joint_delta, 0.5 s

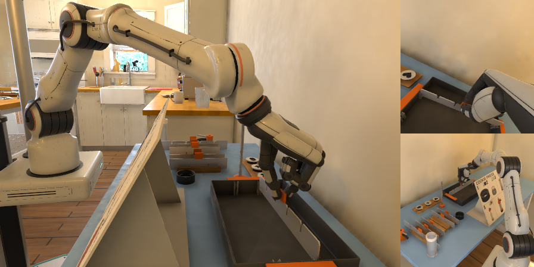R joints 47 38 71 22 55 -65, 652 -451 86, 5 13 -99, 97 -23 2, 0, tips 22 56 176, 23 77 178, 9 64 89, -14 61 79, -31 59 72. Torso joints 432. Camera 372 -891 332, 21 95 -24, 98 -21 2

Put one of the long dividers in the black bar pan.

R505514496514504489500t502518494i503483493m500500500r500500500l501500500
